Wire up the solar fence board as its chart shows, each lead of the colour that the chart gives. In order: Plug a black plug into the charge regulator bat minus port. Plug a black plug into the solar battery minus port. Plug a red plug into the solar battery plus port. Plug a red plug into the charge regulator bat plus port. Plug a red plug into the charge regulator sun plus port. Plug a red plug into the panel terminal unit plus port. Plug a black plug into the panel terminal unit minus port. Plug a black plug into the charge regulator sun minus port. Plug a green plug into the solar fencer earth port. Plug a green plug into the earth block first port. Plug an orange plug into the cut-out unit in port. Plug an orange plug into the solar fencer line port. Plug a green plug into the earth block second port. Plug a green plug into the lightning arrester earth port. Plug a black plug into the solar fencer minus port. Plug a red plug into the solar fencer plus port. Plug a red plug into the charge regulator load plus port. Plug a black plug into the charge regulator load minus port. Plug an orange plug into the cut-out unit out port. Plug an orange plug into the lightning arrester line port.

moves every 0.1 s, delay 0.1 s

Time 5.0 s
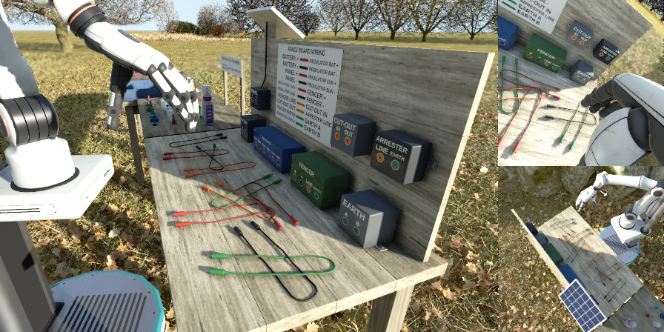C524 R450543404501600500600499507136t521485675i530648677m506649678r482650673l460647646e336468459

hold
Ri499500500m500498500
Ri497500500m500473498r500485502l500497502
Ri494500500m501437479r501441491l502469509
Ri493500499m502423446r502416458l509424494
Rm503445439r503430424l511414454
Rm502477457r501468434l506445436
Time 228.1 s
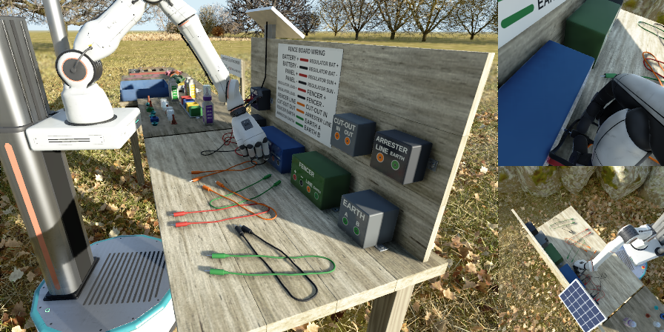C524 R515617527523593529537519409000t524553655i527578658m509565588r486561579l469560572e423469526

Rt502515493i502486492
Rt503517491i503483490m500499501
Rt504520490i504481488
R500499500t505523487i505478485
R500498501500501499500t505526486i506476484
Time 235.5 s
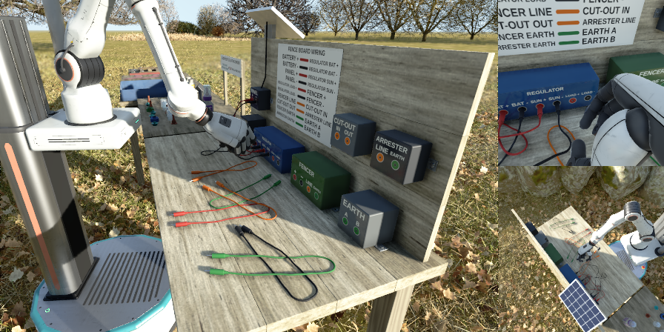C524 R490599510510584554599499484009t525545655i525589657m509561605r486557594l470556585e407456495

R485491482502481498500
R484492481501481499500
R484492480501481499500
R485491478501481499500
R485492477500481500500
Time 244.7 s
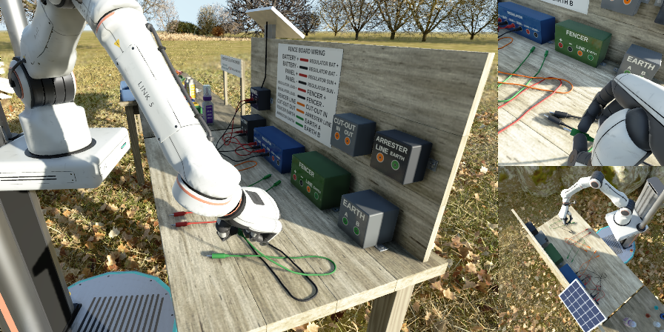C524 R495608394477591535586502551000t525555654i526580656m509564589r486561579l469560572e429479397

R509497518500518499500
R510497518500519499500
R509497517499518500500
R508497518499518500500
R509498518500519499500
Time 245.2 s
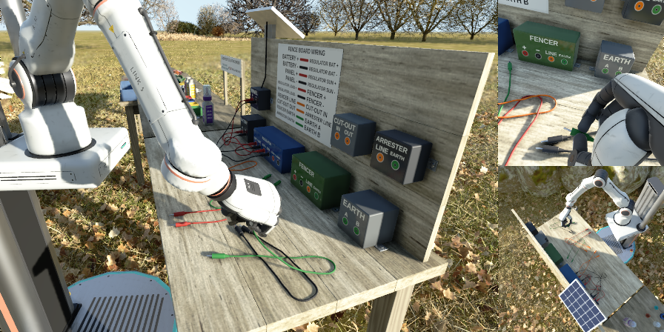C524 R502607404490591540598502518000t525555654i526580656m509564589r486561579l469560572e425469404

R509499518500519499500
R509500518499518500500
R509500519499518500500
R509500518499519500500
R509500517499518499500
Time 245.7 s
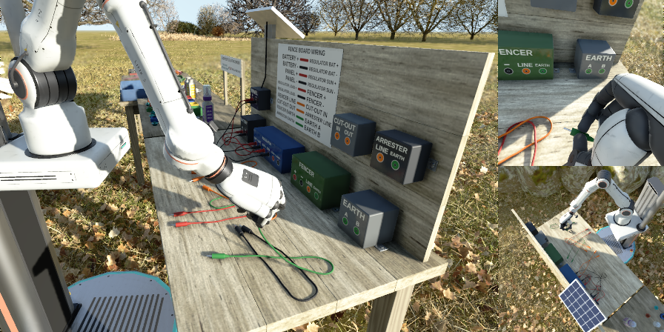C524 R508607414505591541598503482000t525555654i526580656m509564589r486561579l469560572e424463414

R508500516500516499500
R508501515500515500500
R508501514499514500500
R507501513499513500500
R507501512500513500500
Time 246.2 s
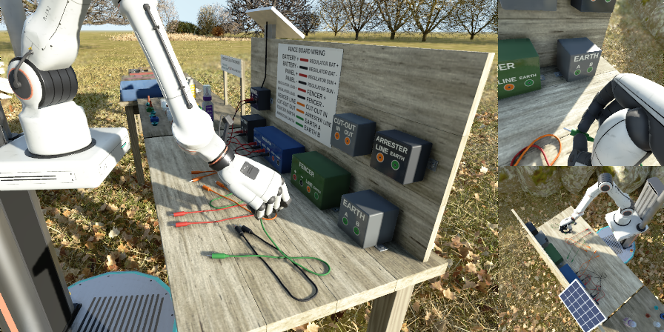C524 R514608421516591537589503454000t525555654i526580656m509564589r486561579l469560572e425460424

R507501511500512500500
R507501510500511500500
R506501510500511499500
R506501510499512499500
R506501510499512500500
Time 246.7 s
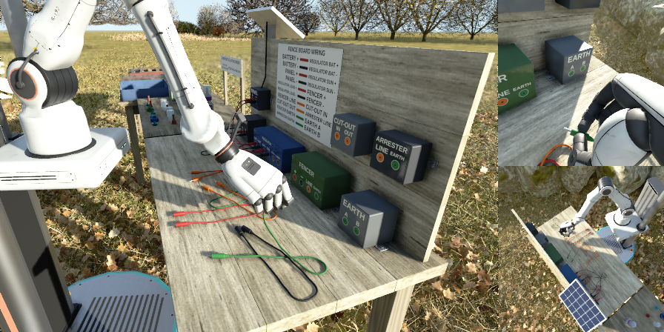C524 R518609427524591533576503436000t525555654i526580656m509564589r486561579l469560572e427460432

R507502510500511500500
R507503510500511500500
R507503510500512500500
R507503510500513500500
R508503510499513500500
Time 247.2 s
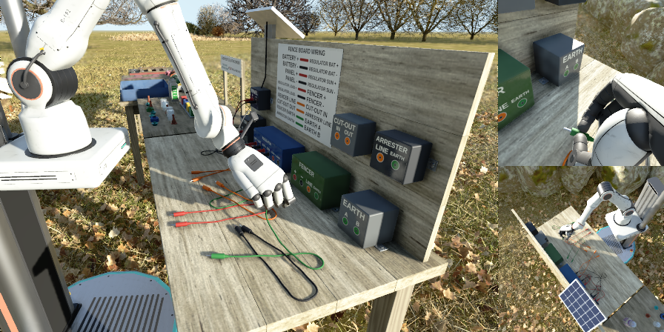C524 R522611432530591527560503420000t525555654i526580656m509564589r486561579l469560572e430462440

R508504511499514500500
R510505511500515500500
R510506510500515500500
R509506509500514500500
R507506506500512500500
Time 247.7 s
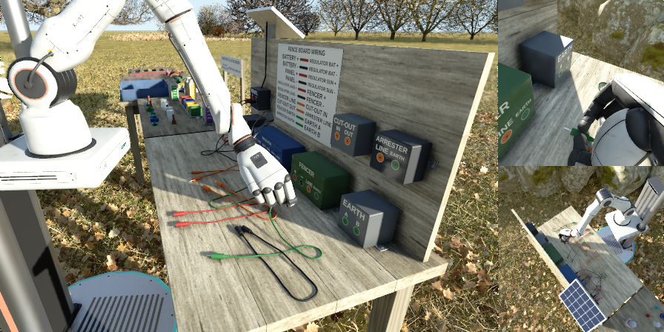C524 R528614437536591518537503407000t525555654i526580656m509564589r486561579l469560572e435467449

R505503503500508500500
R502501501
Rt503523487i505478486
Rt502519490i504482489m500501499r499501499l500500499
Rt501514493i503486492m500501497r499501497l500501498
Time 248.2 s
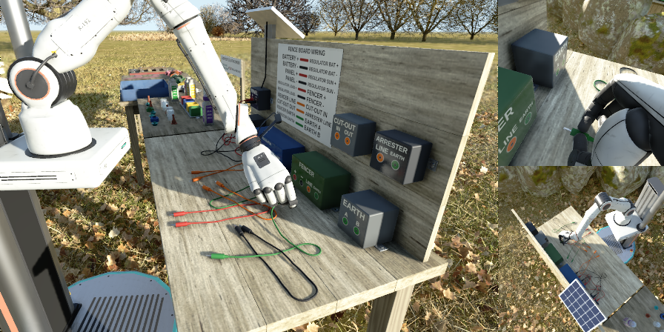C524 R530616439538592514528504404000t525555654i526580656m509564589r486561579l469560572e438470453

Rt501511494i502489494m500501498r499501498l500501499
R500499500m500500501
R506499502499499502500r500500501l501499501
R513498504498497504500
R517498505498496505500
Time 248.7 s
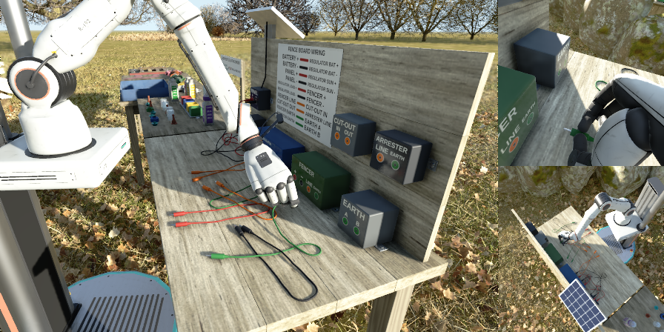C524 R532616439536592514529503404000t525554654i526580656m509565588r485562578l468560571e439471453

R516498506499496504500
R518498506
R518498506
R515498506
R510499505
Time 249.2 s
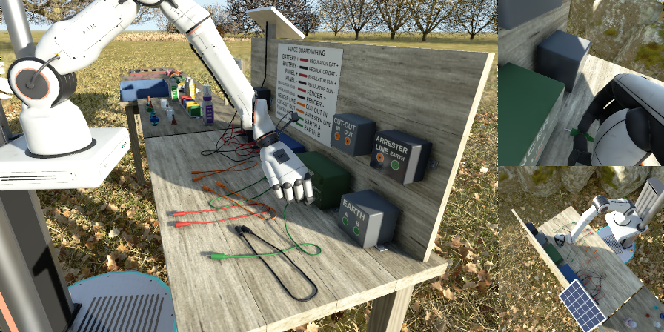C524 R542616443530594514533504406000t525554654i526580656m509565588r486562578l468560571e442475454

R507499503
R505499501
R504499501
R503499501
hold
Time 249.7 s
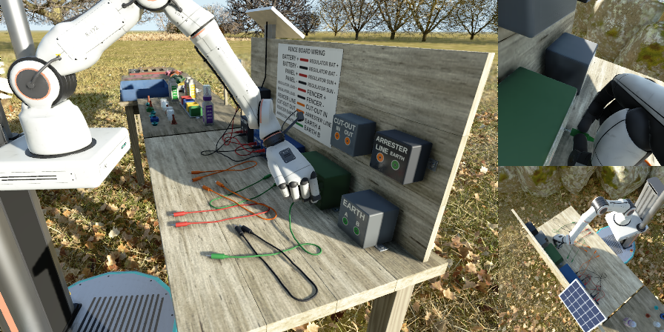C524 R545616444530594514533504406000t525554654i526580656m509565588r486562578l468560571e443477455

hold
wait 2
R500499500500499500500
R500500500500498500500
R501500501500498500500t502514493i503486493m500499501r500500501l501500501
R502499501t501513493m500499500
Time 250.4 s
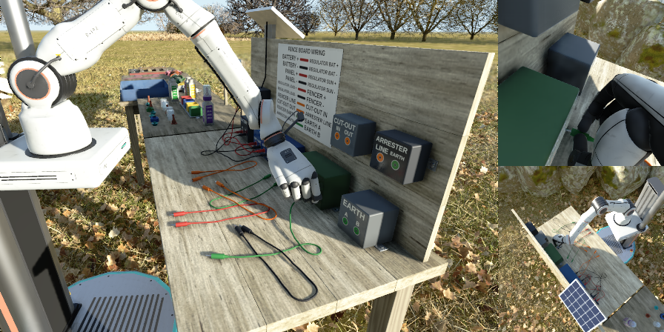C524 R546616444530594515535503406000t525554654i526580656m509565588r486562578l468560571e444477455

R503499502
R505499504t502516492i503484491
R506499504t502518490i503482489
R506498504t503521489i502479487m500500501
Rt505523487i502477485
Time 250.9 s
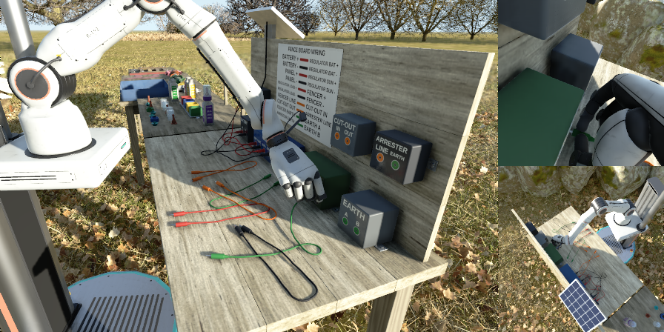C524 R548616445530594515535504406000t523555654i526580657m509564588r486562579l469560572e445479455

R502499502t506524486i505476484
hold
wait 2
R503498502
R504498502
R505498503
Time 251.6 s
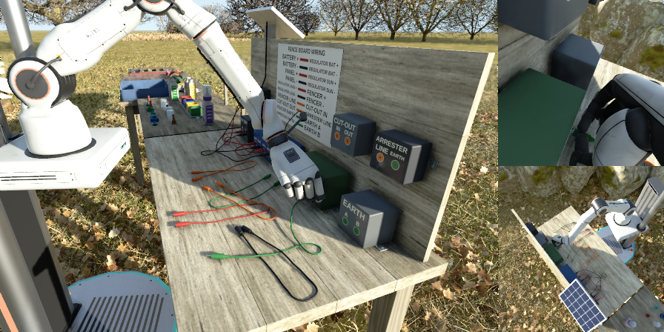C524 R548616445530594515535504406000t523555654i526580657m509564589r486562579l469560572e445479455

R505498503
R505499503
R505498503
R505497504
R505496504
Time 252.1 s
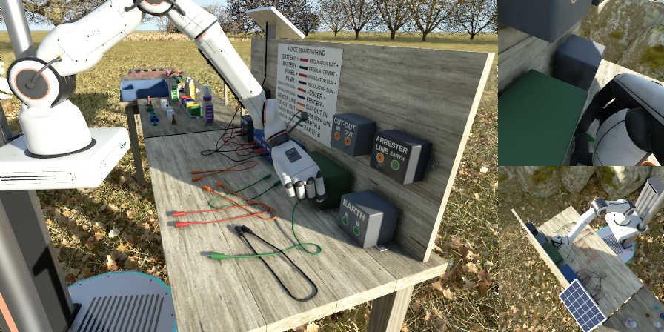C524 R549616446530594515535503406000t523555654i526580657m509564589r486562579l469560572e445479455

R505498503t507524486
R506501501
R506500501t506524487i505476485
R505498503
hold
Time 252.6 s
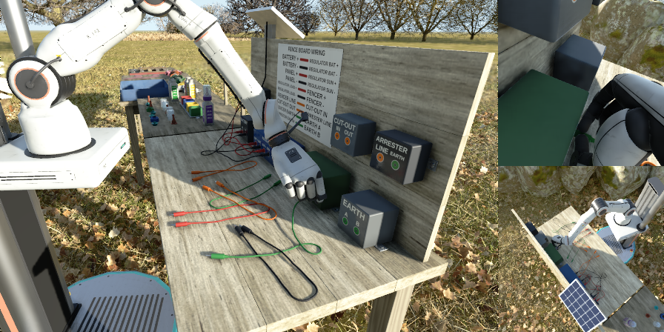C524 R549616446530594515535503406000t522555654i526580656m509564589r486562579l469560572e445480455

hold
R503499502
R501499502
R499499501
R497499500
R497499499
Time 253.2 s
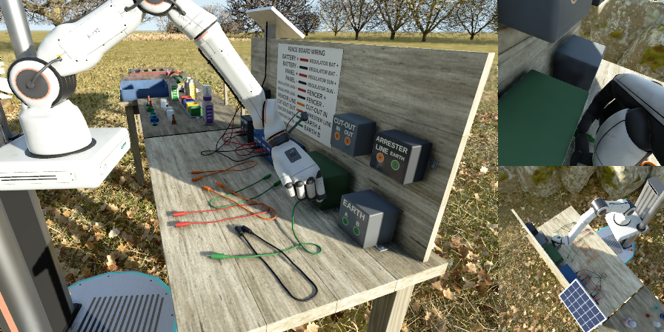C524 R549616446530594515535503406000t522555654i526580657m509564589r486562579l469560572e445479455

hold
hold
R500499501t502512494i502487493
R501499501t500500499i500499500
Rt500499500i500501500
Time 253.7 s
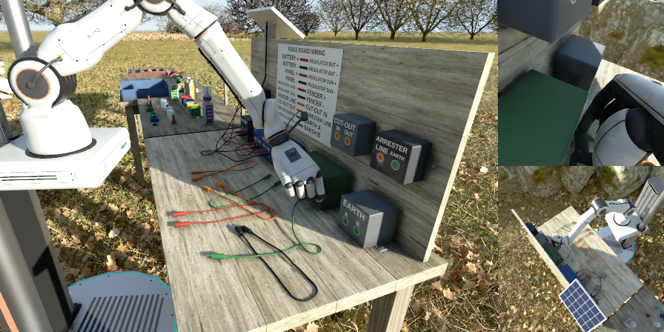C524 R549616446530594515535504406000t523555654i526580657m509564589r486562579l469560572e445479455

R500500501t501498500i500502500
Rt501498500i500502500
Rt500497500i499502500
Rt500492500i499507499m500499506r500497504l501498504
Rt501493500i499508499m500499508r500498504l500498504
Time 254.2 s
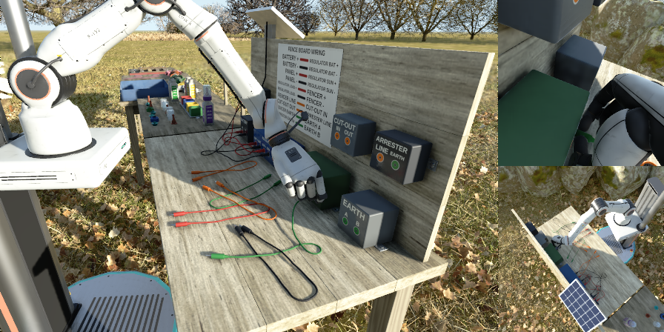C524 R549616446530594515535504407001t523552654i525583657m509564589r486562580l469559572e445479456

Ri499505499m500500508r500497509l501497508
Ri500501500m500500508r500499506l500499505
Ri500498500m500499507r500499503l501499503
R499497499r500500503l501500502
R495490497m500500503l501500502
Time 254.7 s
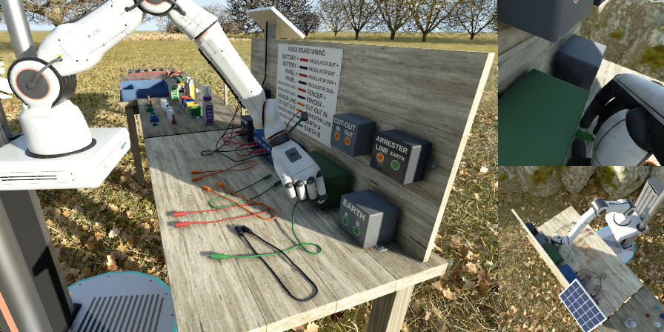C524 R549616446530594515535504407009t524545654i525589656m509562603r486558588l469556580e445479456

R488482496499499499500m500500502r500500503l501500502
R478475494499493498500r500500503l500500503
R470473493498488497500
R467476493498486497500r500499502
R468482494498487498500l501499501
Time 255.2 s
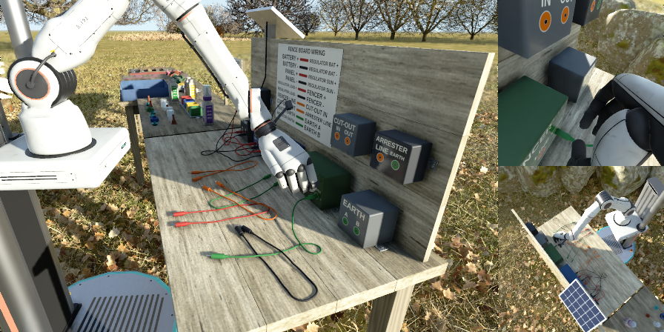C524 R539605444531594516547499412009t524545654i525589656m509562605r486558593l469556584e436468453

R472486493499488498500
R474487493499488497500
R475488493500489497500
R477489493500489498500
R479491493500489498500
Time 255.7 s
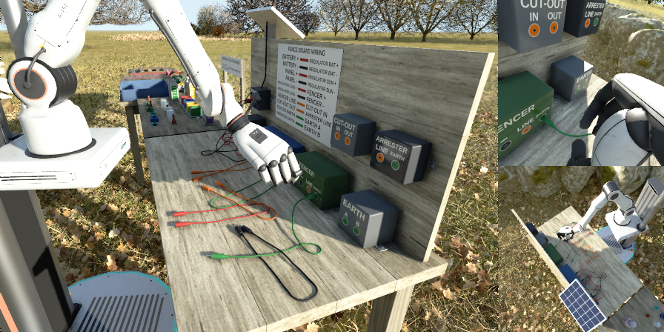C524 R525597441532592521565494424009t524545654i525589656m509562605r486557594l470555585e423456447

R479492493500490498500
R480492493500490498500
R481491492500489497500
R481492491500489497500
R481493491500489498500
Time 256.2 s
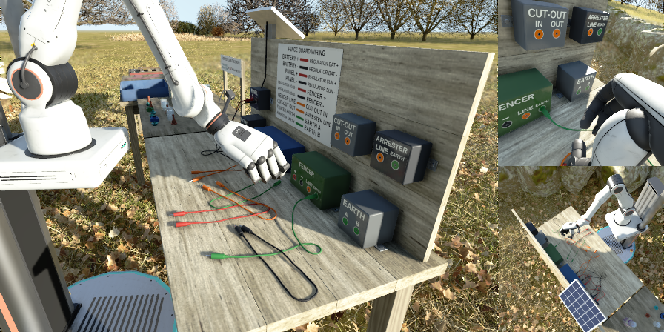C524 R514593437532591526579490439009t524545654i525589656m509562605r486557594l470555585e414451442

R482493491500488498500
R482494490500488498500
R482495489501488498500
R483496488501487498500
R483496486501486498500
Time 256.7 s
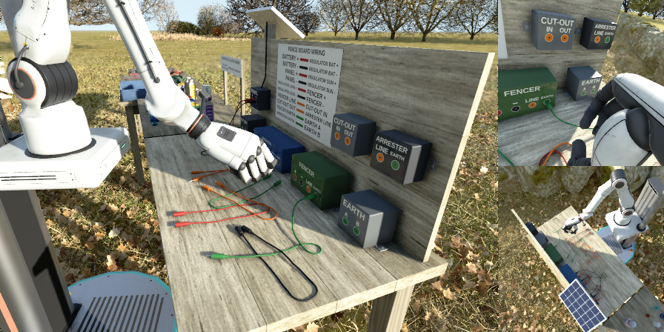C524 R504590432529590533590486458009t524545654i525588656m509562605r486557594l470555585e407448435

R483497484501484498500
R484499482501483498500
R486500481501484498500
R491500488501490499500
R496500496501496500500
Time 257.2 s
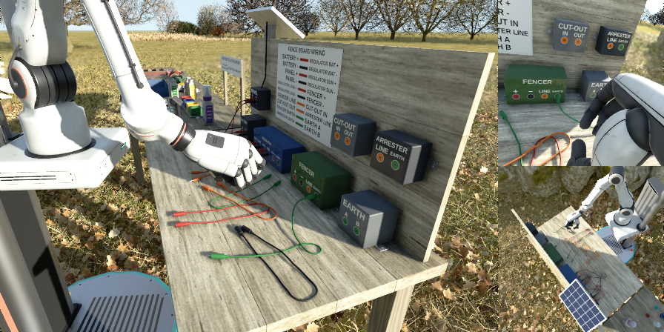C524 R495589424522588541597483484009t524545654i525588656m509562605r486557594l470555585e406449425

hold
hold
R496501490500492499500
R493503481501484499500
R494506477502482499500
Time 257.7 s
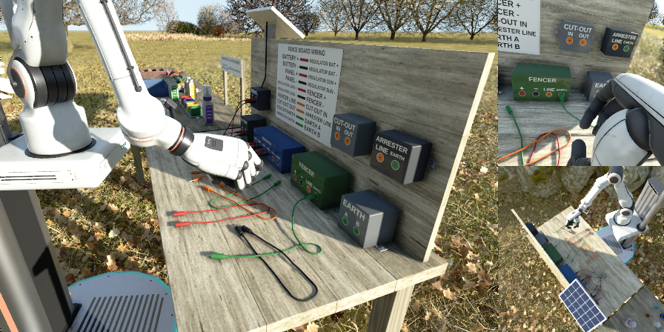C524 R494589421519588543598482494009t524545654i525588656m509562605r486557594l470555585e407450421

R495508478501481499500
R498508479501481500500
R500508480501482501500
R502509483500482501500
R503509484500482501500
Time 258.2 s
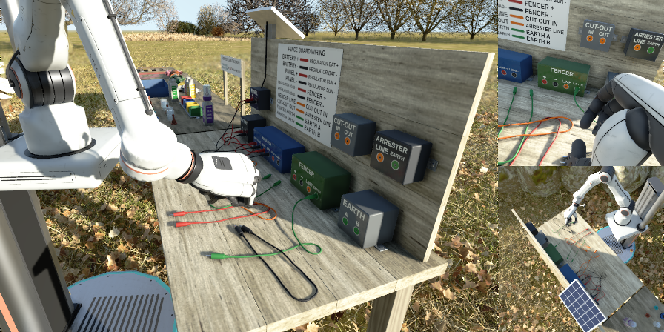C524 R491594410503587549594481528009t524545654i525588656m509562605r486557594l470555585e415461406

R503510485499482501500
R504510486499482501500
R505509487499482501500
R505509488498482502500
R505509489498482502500
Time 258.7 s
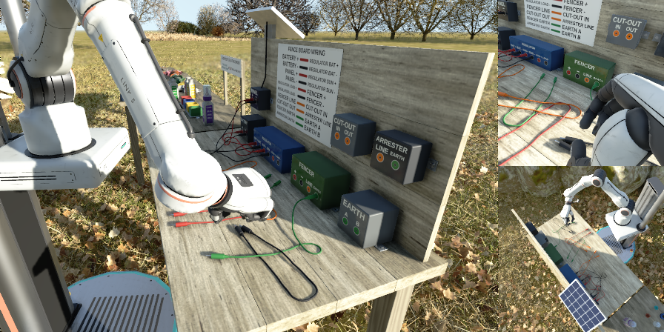C524 R492600402483588545579484560009t524545654i525588656m509562605r486557594l470555585e425475397

R505508491498482501500
R505508491497482501500
R505508492496482501500
R505509492496483501500
R504509493496482501500
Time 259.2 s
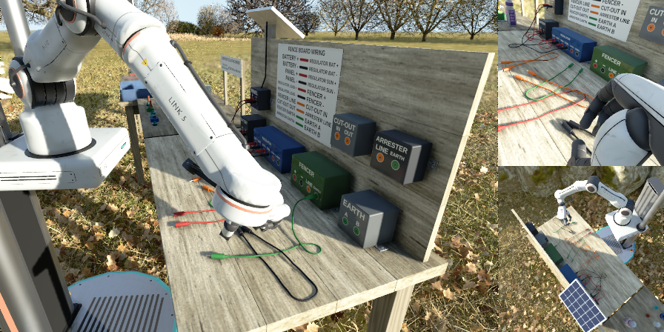C524 R494605395467589532554490584009t524545654i525588656m509562605r486557594l470555585e435489395

R503509494496482501500
R503508495496482500500
R502508495496483500500
R501509496495483500500
R499508498496486500500
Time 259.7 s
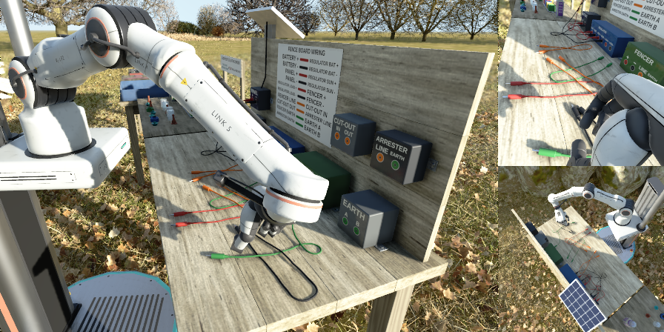C524 R496610391459590513523497597009t524545654i525588656m509562605r486557594l470555585e444503398

R498504500497490500500
R498501500498495499500
hold
R499499501500500500500
hold
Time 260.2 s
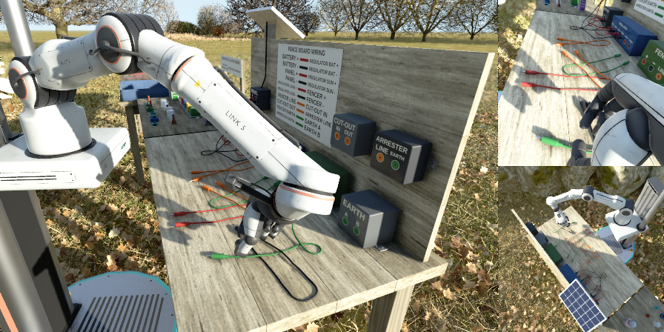C524 R496612390458591504510500599009t524545654i525588656m509562605r486557594l470555585e446506400

hold
hold
hold
R499499501
R499499502
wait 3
R487503499500501500500
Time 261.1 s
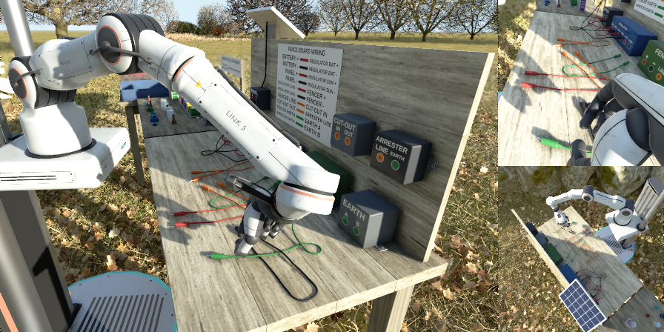C524 R496613390458591504510500599009t524545654i525588656m509562605r486557594l470555585e446506400

R475509499500502500500
R469515498500503499500
R472519498500503499500
R481519499
R493514500
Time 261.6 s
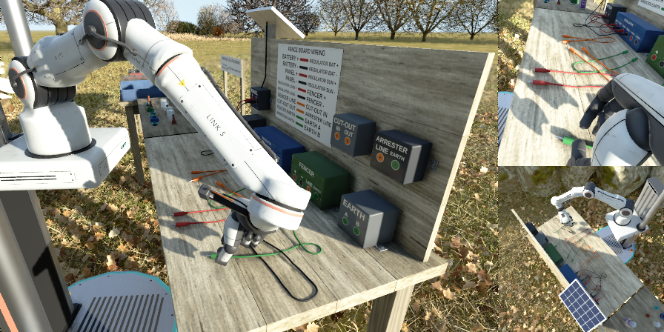C524 R484619390458591506514500599009t524545654i525588656m509562605r486557594l470555585e443500398

R499510500
R500506500
R499502501
Ri500500501
hold
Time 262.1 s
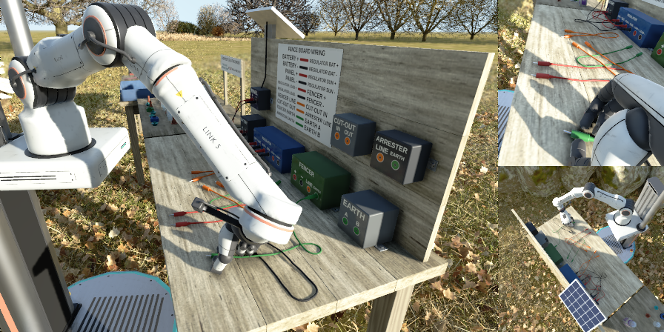C524 R483624389459591506514500599008t525545654i525588656m509562605r486557594l470555585e443502397

Rt499500501
Rt499502501i500498501
Rt499504501i500496501
hold
Rt499503500i500495500
Rt499503500i500495500
hold
Rt499503500i500496500
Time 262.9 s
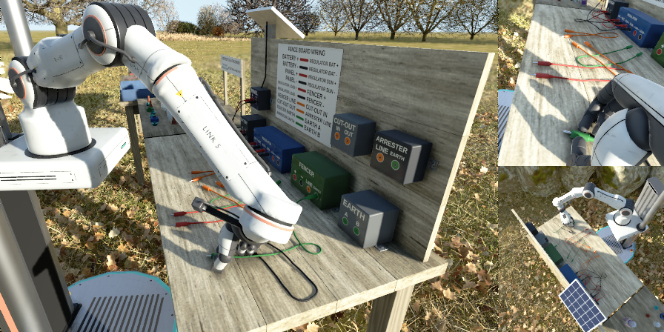C524 R483624389459591506514500599001t525549654i526582656m509562605r486557594l470555585e443502397

Rt499503500i500496500
Rt499499500i500499500
Rt500501499i501498499m500500498r500500498l500501498
Rt500504498i501496497m500499495r500500496l501500496
Rr500500496l501501496
Rt500505498i500495498m500500495r500500496l501501496
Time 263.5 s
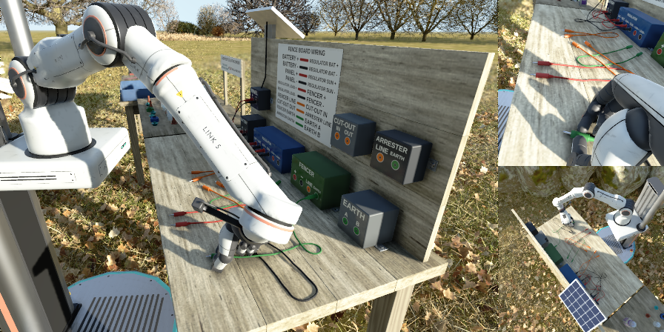C524 R483624389459591506514500599000t525551653i526579656m509561602r486557591l470555582e443502397

Rt500505499m500500495r500500496l501501496
Rr500500496
Rm500500496r500501496l500501497
Rm500500496r500501496l500501497
Rt500508497i501493497m500501496r500501496l500501497
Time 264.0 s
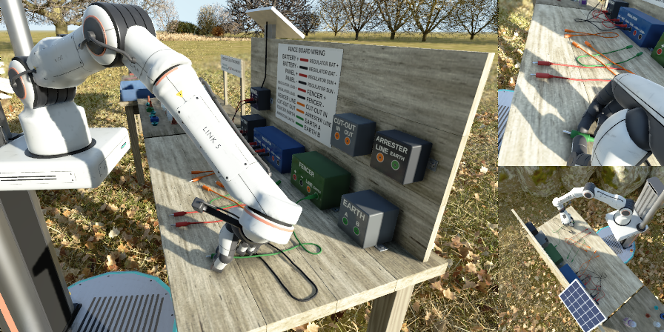C524 R483624389459591506514500599000t525551654i526578656m510561595r486557585l470557576e443502397

R498499501t501515494i503486493m500502498r499502498l500501498
R498497501t503524488i505479487r499502499
R498493501t503524487i504479486m500502499r499502498l500501499
R499488501500501501500t502521489i503481489m500501497r500501497l500501498
R500487501501507501500t502516492i503484492m500501496r500501496l500501497
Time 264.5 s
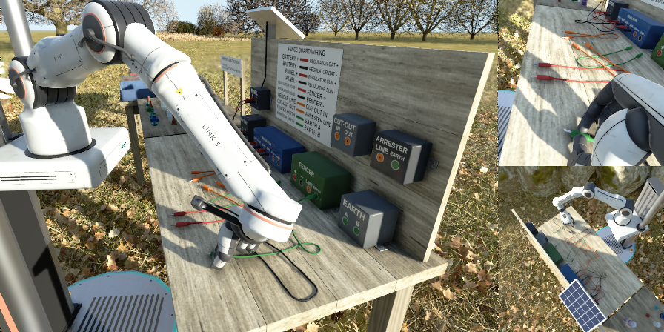C524 R482622390458591506514500599000t525553654i527578656m510564591r486560581l469559574e443501397

R500488500501514501500t501512494i502488494m500501496r500501497
R499490500501517501500m500501498r499502498
R499490501501518501500m499500500r499502500
R500491502501518500500t502515492i501485491m500499501l500500501
R501491503501519500500t503518491i502483490r500500501
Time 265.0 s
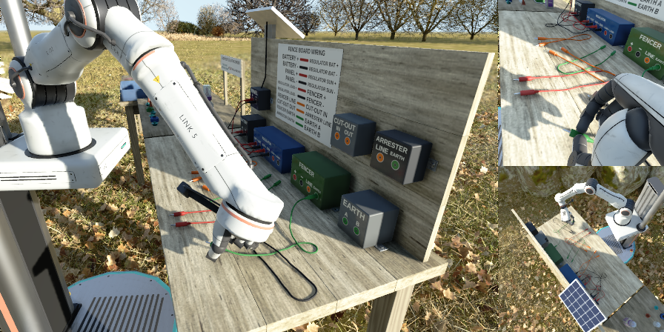C524 R483616390460590519541499591000t525553654i528578657m509565587r485561578l469560571e438495395

R502492504502518500500t503520489i503481488m500500501
R503492505502518500500t504522488i505479487
R504494505501518500500t504525486i505477485
R506495506501518500500t504522488i505479487
R507495505501518500500t504525486i505477485
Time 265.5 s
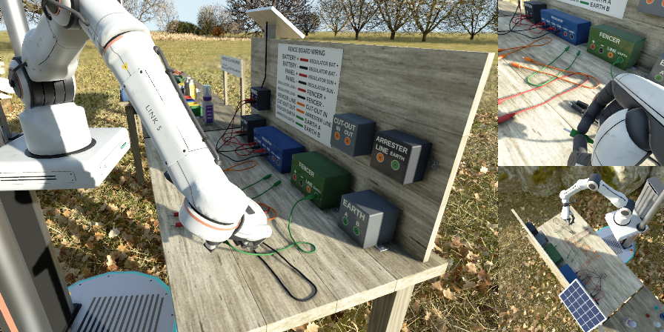C524 R486613393468589534570498572000t525553654i526578657m509564588r486561579l468560572e432487393

R508496505501518500500
R508497505500519499500
R508498506500518499500i505477484
R509497505500518499500
R510497504500518499500
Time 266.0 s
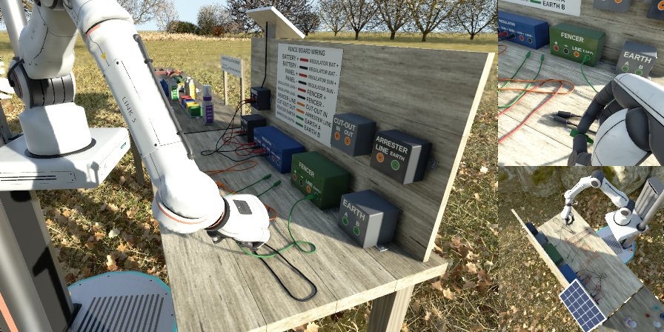C524 R492612396482588544590497544000t525553654i526578657m509564589r486561579l468560572e427480394

R510498504500518500500
R510498505500518500500
R511499505500518499500
R511499505499518499500
R512499505499518500500
